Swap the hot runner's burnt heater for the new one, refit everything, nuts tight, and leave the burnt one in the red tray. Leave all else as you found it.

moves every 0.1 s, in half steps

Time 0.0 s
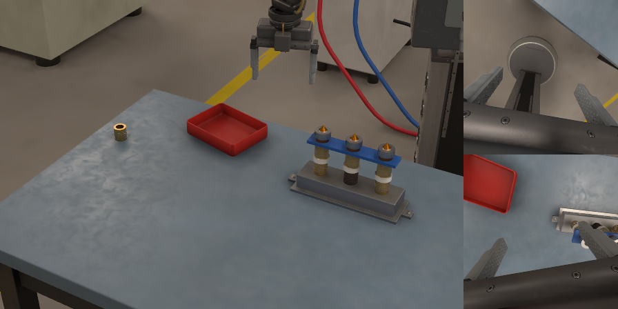C534 R527698616500600500599500483110e516610675 L639688629500600500401500517110e698599613

hold
B502500495
B507500481
R498500501 B513500462
B518499447
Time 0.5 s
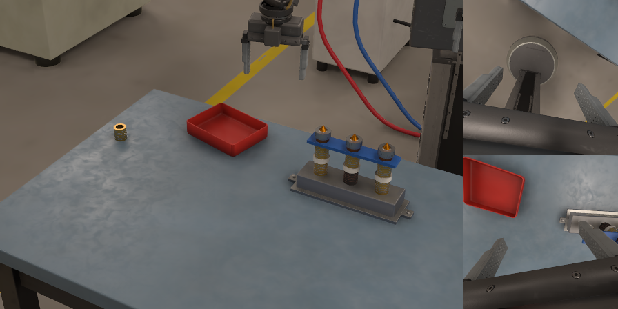C534 R522697621500600500598500478110e514610680 L635688628500600500402500522110e692599608

R494504500 L493500498 B521499438
R496502501 B523499436
B522499440
B517499451
L504500501 B511499466
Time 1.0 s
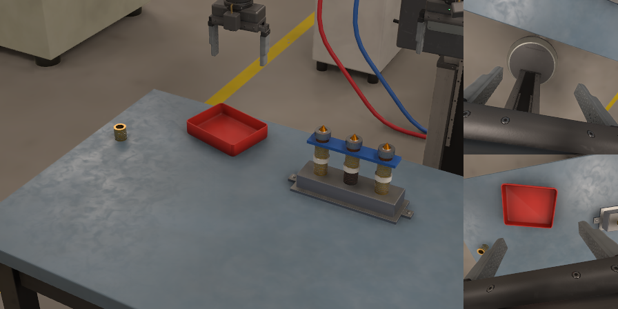C534 R502698643500600500590500456110e509610702 L613688623500600500410500544110e667599592

R504498501 B506500484
R506498499
hold
L504500498
hold
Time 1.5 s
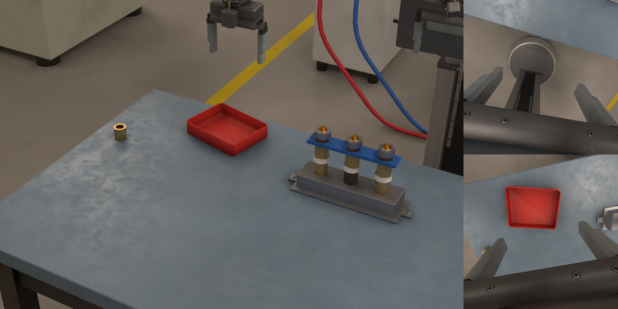C534 R502697644500600500589500455110e509610704 L613688623500600500411500545110e664599590

hold
hold
hold
hold
hold
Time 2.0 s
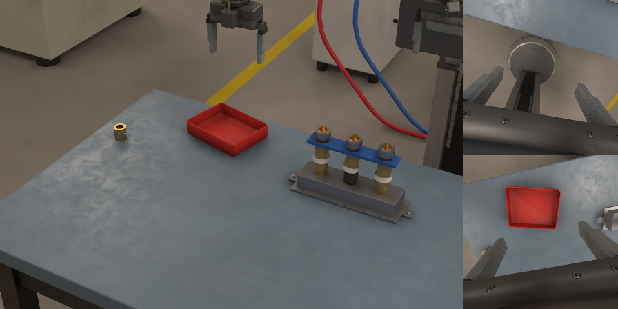C534 R502698644500600500589500455110e509610704 L613688623500600500411500545110e664599590

R499498502
R496496502497502501500
R493494503496502500500
R492492505494504498500e500500522
R491488506491504499500e502498530
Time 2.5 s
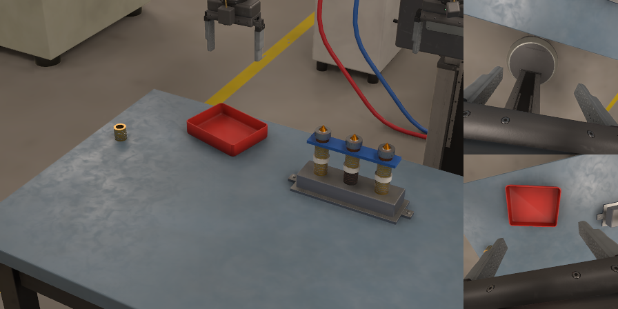C534 R500696645501600496588498453110e509610707 L613688623500600500411500545110e664599590

R488486507489504498500e502500537
R485484509488506497500e499504542
R485482509485506497500e500508548
R485482509482506498500e500510552
R484482511481506497500e499516557
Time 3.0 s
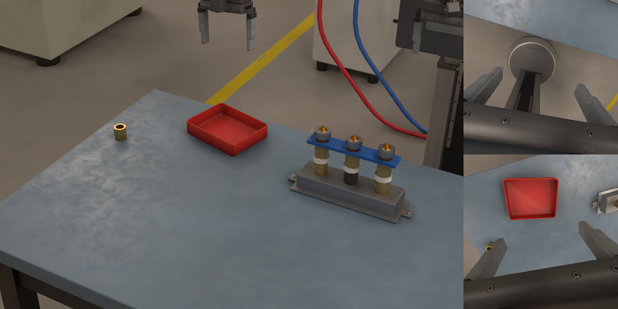C534 R497692647502599484586490450110e509611718 L613688623500600500411500545110e664599590

R485482509480506494500e500520559
R484482506477506495500e500526559
R485482505476506494500e500530562
R489482502474506493500e499536561
R491484499472504492500e497544560
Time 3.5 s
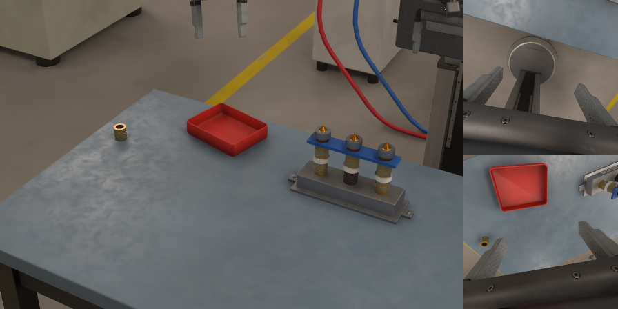C534 R493688649506593464582475449110e509619734 L613688623500600500411500545110e664599590

R492484495470502490500e496550557
R495484490468502491500e495556552
R499484483468502491500e492562545
R504484476469498489500e490564534
R506482468467496488500e488568526
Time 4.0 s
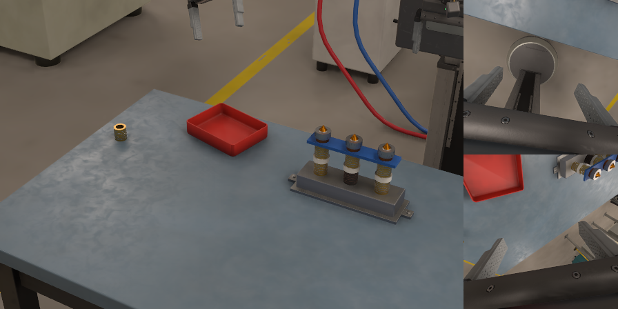C534 R492683645515576437578452460110e507634747 L613688623500600500411500545110e664599590

R511480462466496490500e486574517
R518476454466494490500e483576508
R524470449464490489500e482576495
R528464442466486490500e478568486
R536462437468486491500e478562471
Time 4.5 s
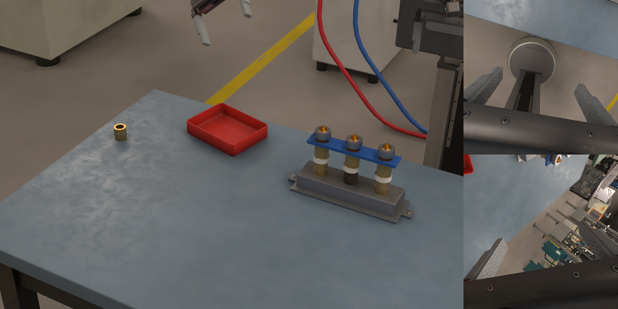C534 R497676633526553420575437482110e502653747 L613688623500600500411500545110e664599590

R543472433473486487500e473560457
R555496426483482482500e473564439
R570528421497480475500e466562416
R589552414512476470500e469550394
R604562413523474472500e471534376
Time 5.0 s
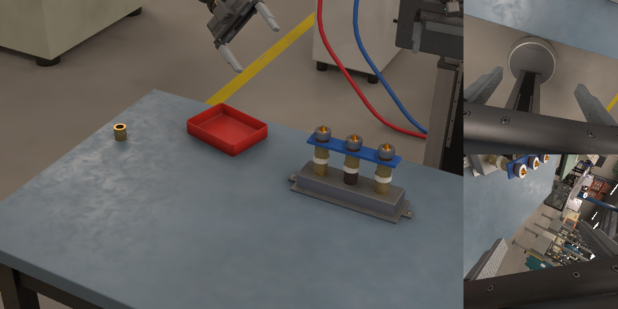C534 R513679613548539421563422500110e495669728 L613688623500600500411500545110e664599590

R615558417529472481500e480514368
R621552431531470489500e488494368
R621544442533470497500e499476369
R614540452534474506500e508464370
R600536463535476513500e517448375
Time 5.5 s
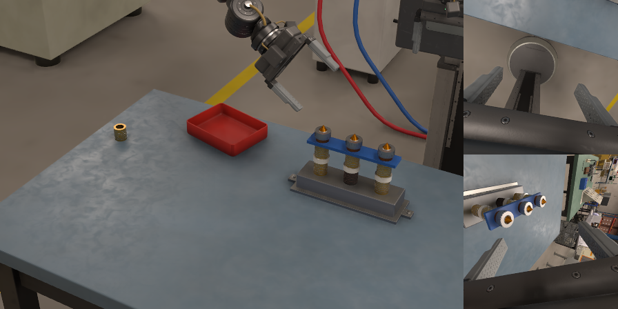C534 R546693594569555453558419490110e493667693 L613688623500600500411500545110e664599590

R586534474533480519500e525434388
R569530482531484525500e533426397
R551528490531486530500e539420406
R535524497530490534500e547414416
R518516498528496535500e550412430
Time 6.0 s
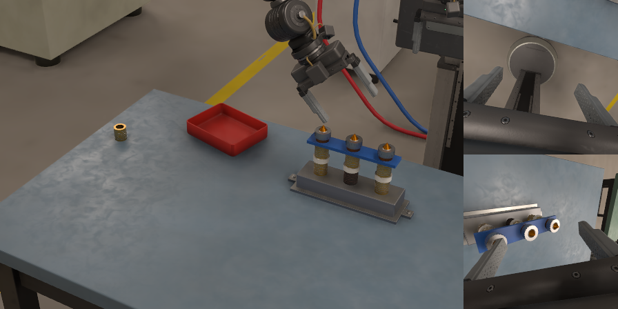C534 R561701591556580481578441479110e501647667 L613688623500600500411500545110e664599590

R503514502524498537500e554412442
R489506502519502536500e555418452
R481500504517504537500e555424462
R473494504515506536500e556428469
R472488503512506534500e554434475
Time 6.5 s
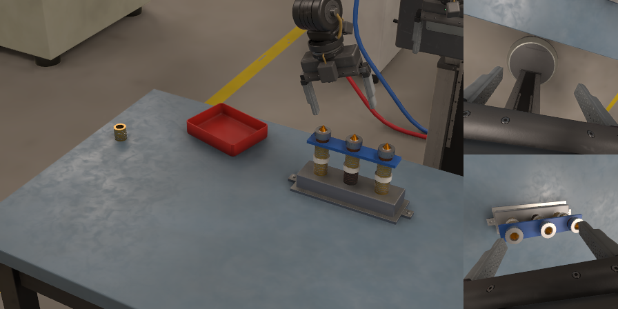C534 R557701591527596495591473468110e516626655 L613688623500600500411500545110e664599590

R469484504509508530500e551440480
R469482504509508527500e546448487
R469482504505508525500e543456489
R475484503503506521500e536464492
R480484501504506517500e528472494
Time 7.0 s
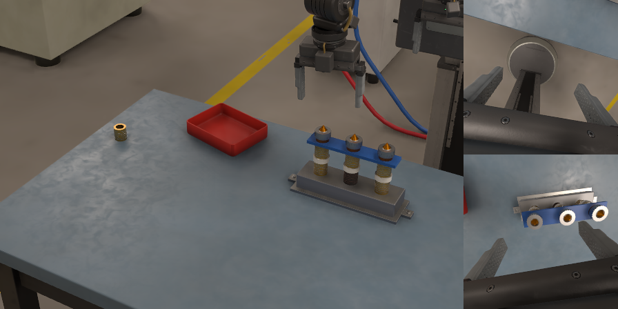C534 R550697592506600499592494462110e527613652 L613688623500600500411500545110e664599590

R484488502502504511500e519480496
R490492501502502508500
hold
hold
R500502500 L503500499
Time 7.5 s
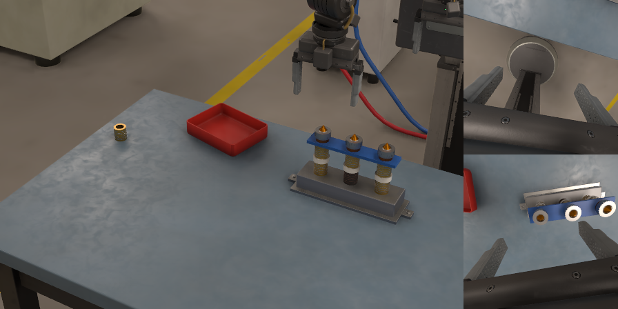C534 R547695592500600500592500460110e530610651 L613688623500600500411500545110e664599590

R502510501 L514500493
R502522501 L531500485
R502540501500498500500 L556500472
R500558500500496500460 L577500462
R502568501498494499460 L593500453
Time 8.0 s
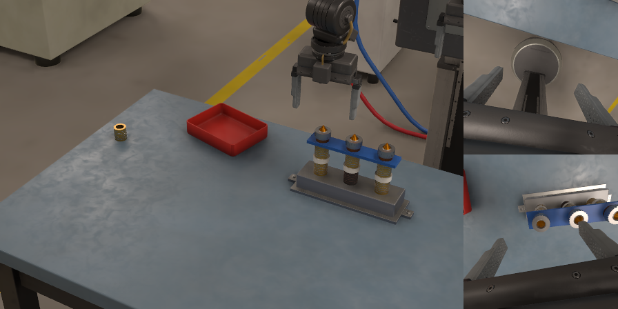C534 R547703593500600500592500461110e528615649 L623688618500600500411500545110e674599584

R502570501498494499460 L599500450e608502462
R502558501500498500460e481548485 L597500453
R502540501500500500468e483546486 L587498458
R500522500e487530494 L564498467
R499514502 L545500479
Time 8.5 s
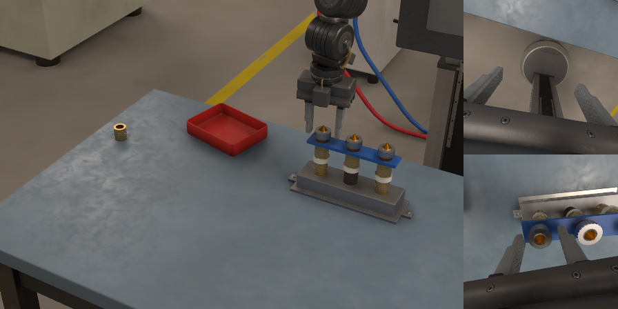C534 R547717593500600500593500463051e523626646 L646688606499600500411499545110e700600577

L521500490
L507500497
hold
R500500500500500500472
hold
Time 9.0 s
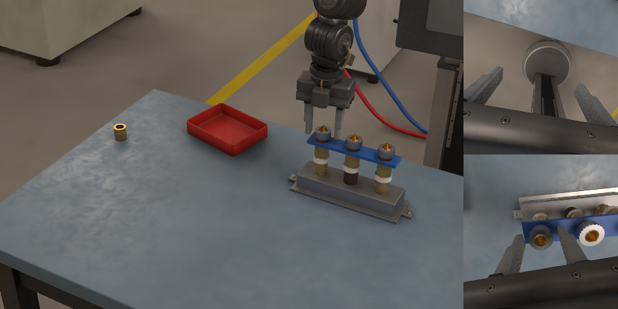C534 R547717593500600500593500463051e523626646 L649688605500600500411500545110e704601576

hold
hold
hold
hold
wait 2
R500500500500452500500 L502500497
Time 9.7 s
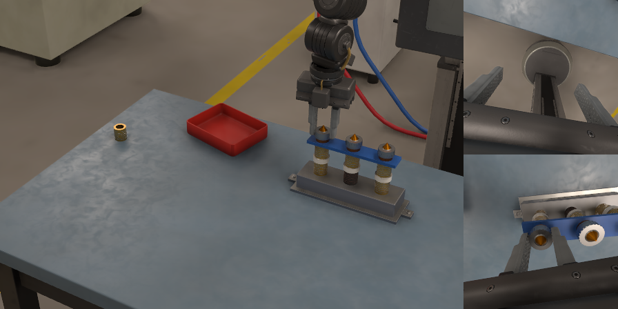C534 R547717593500600500593500463032e523626646 L649688605500600500411500545110e703601576

R500500500500404500500 L505500496
R500500500500382500500e512478500 L506500494
R500500500500380500500 L507500493
R502500501500380500500 L508500491
R502500501499382502500e502496501 L508500491
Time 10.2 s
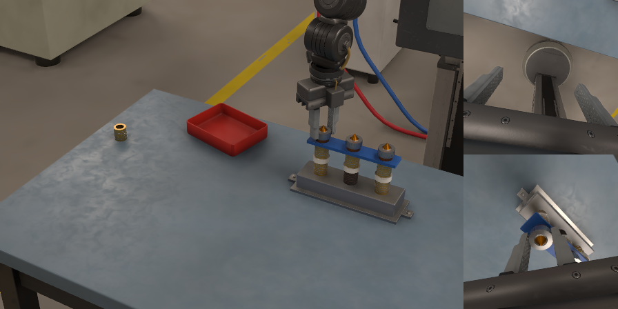C534 R547717593500600500582500557032e526622646 L651688603500600500411500545110e706602575

R502500501499382502500 L509498489
R502500501499382502500e500502500 L510498488
R502500501499382502500 L512500489
R502500501500382500500e497502501 L512500489
R502500501500380500500 L513500487
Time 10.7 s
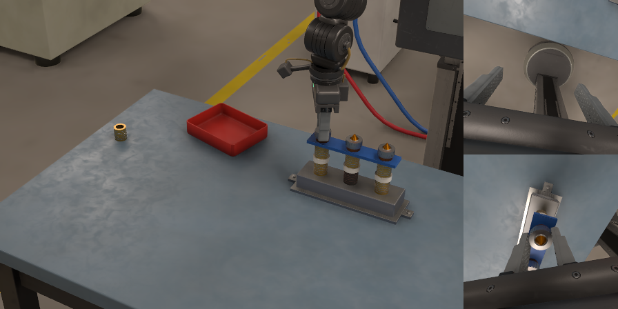C534 R547717593500600500489500599032e526622646 L653688600500600500411500545110e709603575

R502500501498382499500e499500502 L513500487
R502500501498382499500e493506503 L513500487
R502500501498382499500 L513498487
R502500501498380499500e496502502 L511498486
R501500503498382499500 L513500487
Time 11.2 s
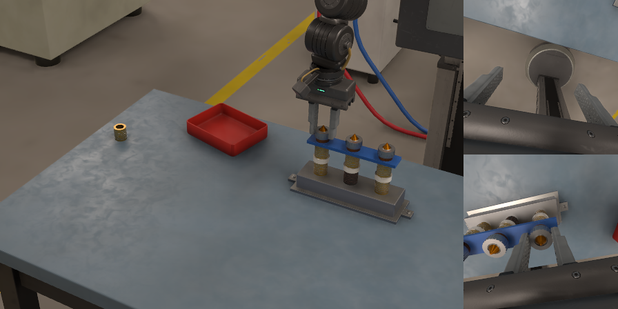C534 R547717592500600500412500547032e526622646 L656688597500600500411500545110e714604574

R501500503498382499500e496502502 L513500487
R501500503500382500500e493506503 L513500487
R501500503500380500500 L510500488
R501500503500382500500e497502501 L509498489
R501500503500382500500 L511498490
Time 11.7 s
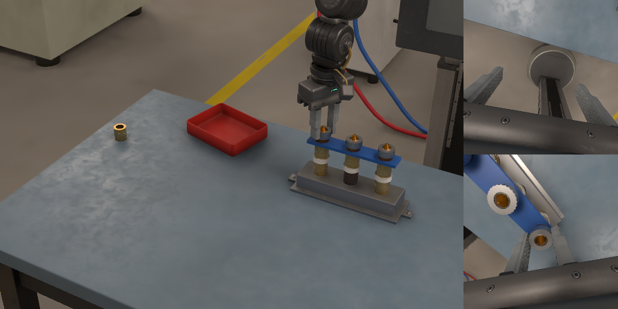C534 R547717592500600500423500436032e526622646 L660688593500600500411500545110e718606573

R501500503500382500500e497502501 L509500489
R501500503500380500500 L508500491
R499500502500382500500 L507500493
R499500502500384500500 L506500494
R499500502500392500510 L505500496
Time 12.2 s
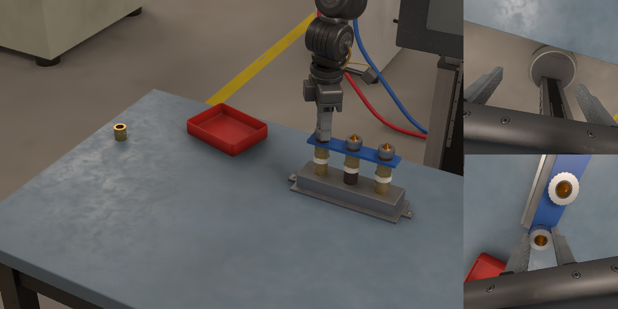C534 R547717593500600500520500402032e527620646 L662688590500600500411500545110e721607573

R499500502500428500500
hold
R500498500
hold
hold
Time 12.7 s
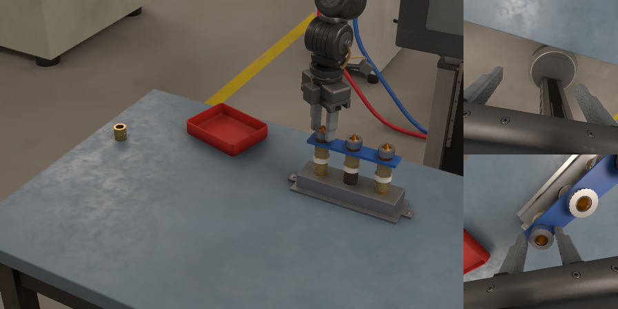C534 R547717593500600500549500413042e528618646 L662688590500600500411500545110e721607573

hold
R500500500500548500500
R500500500500596500500
R500500500500616500500
R500500500500618500500
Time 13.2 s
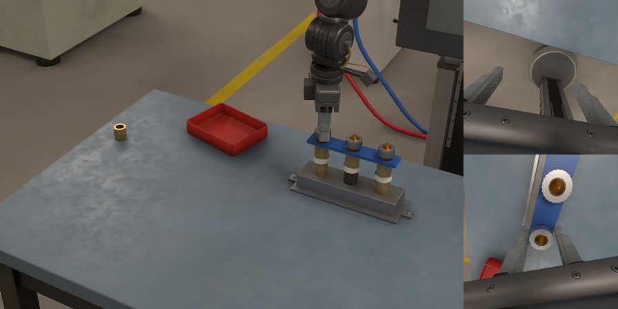C534 R547717593500600500487500401042e526621646 L662688590500600500411500545110e721607573

R500500500500620500500
R500500500500620500500
R500500500500616500500
R500500500500618500500e493514500
R500500500500618500500
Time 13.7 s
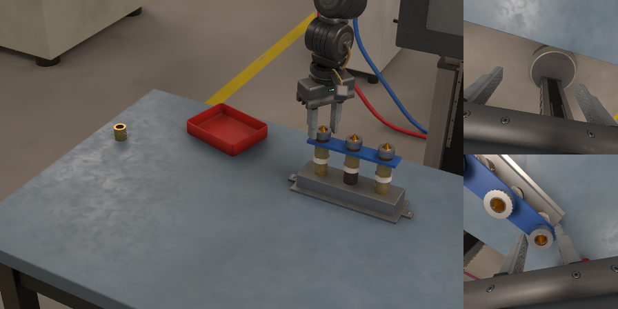C534 R547717593500600500406500465042e523627646 L662688590500600500411500545110e721607573

R500500500500620500500
R500500500500618500500e497504501
R500500500500618500500
R502500501500616500500e500500500
R502500501500618500500e502494501
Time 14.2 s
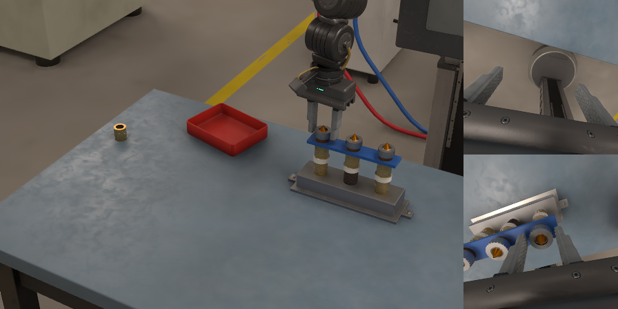C534 R547717593500600500418500558042e522629646 L662688590500600500411500545110e722607573

R499500502500618500500
R500500500500616500500e498504499
R500500500500618500500e503496499
R500498500500618500500
R500500500500618500500e502496501
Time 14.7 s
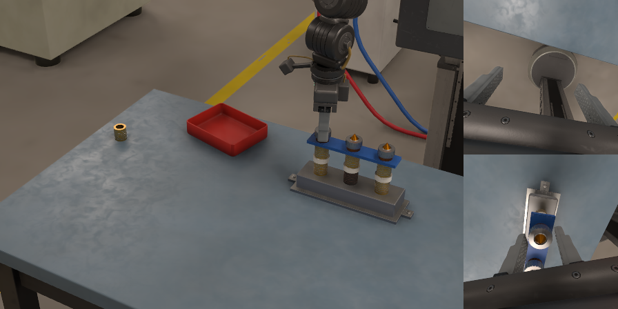C534 R547717593500600500512500599042e522629646 L662688590500600500411500545110e721607573

R500500500500618500500e502494501
R500498500500616500500e500500500
R500500500501618498500e502498501
R500502500501620498500
R500500500500618500500e497502501
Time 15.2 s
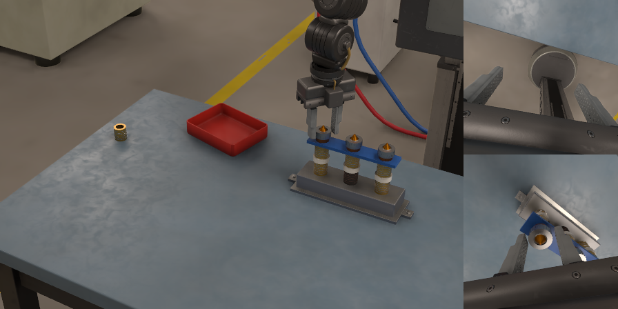C534 R547717593500600500596500526042e522629645 L662688590500600500411500545110e722607573

R499500502500618500500e498496503
R500498500500612500483 L500500500
R502500501500570500500
hold
R500500500500504500500
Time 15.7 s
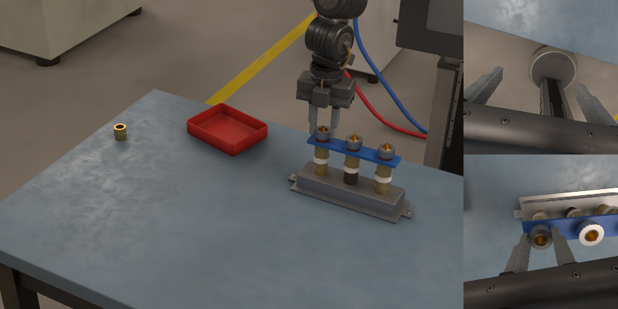C534 R547717593500600500593500464032e521630645 L662688590500600500411500545110e722607573

hold
hold
R500500500500500500492
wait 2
R500500500500452500500e506486502
R500500500500404500500
R500500500500384500500
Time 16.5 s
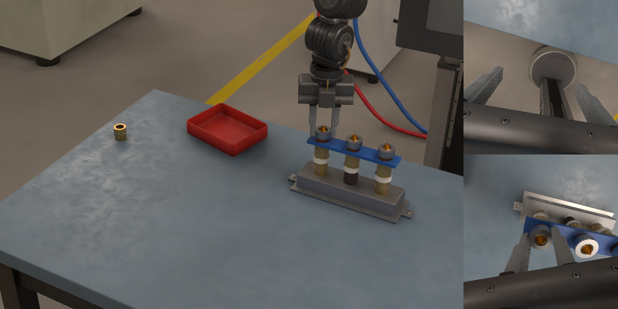C534 R547717593500600500600500506032e522628646 L662688590500600500411500545110e722607573

R500500500500382500500e511480502
R500500500500380500500
R502500501500382500500
R502500501500382500500e513478501
R502500501500382500500e509486501
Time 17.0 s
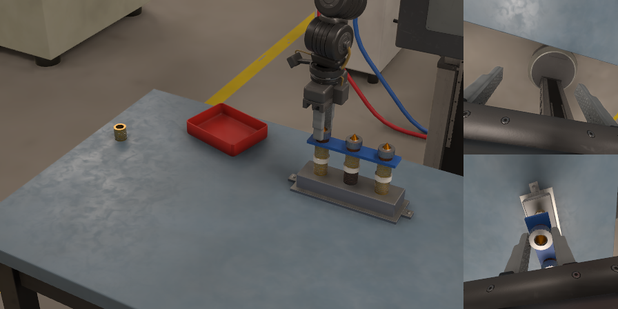C534 R547717593500600500542500591032e525623646 L662688590500600500411500545110e722607573

R502500501500380500500
R502500501500380500500
R502500501500382500500e497502501
R502500501500382500500
R502500501500382500500e496506500
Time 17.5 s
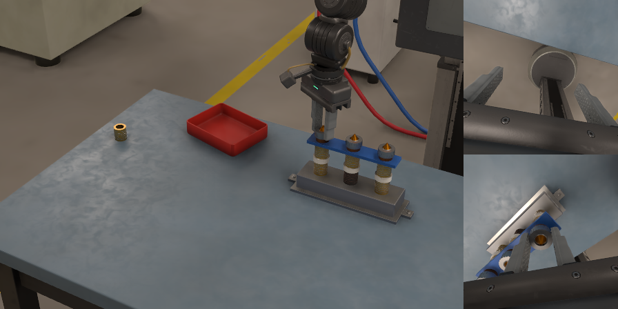C534 R547717592500600500449500586032e526621646 L662688590500600500411500545110e722607573

R502500501500380500500
R502500501500382500500e500498500
R502500501500382500500e497504501
R502500501500382500500
R501500503500382500500e497504501
